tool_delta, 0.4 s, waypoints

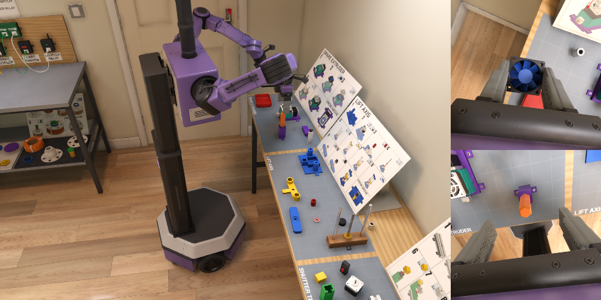R 226 935 1424, 0 100 0, 11 0 -99, 94. L 204 993 1819, 45 88 16, 32 1 -95, 49. Base. Camera 1119, -3 64 77, 100 5 0

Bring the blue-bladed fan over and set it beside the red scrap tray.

R501499502500500500500 L499548564488501521490 B500500500
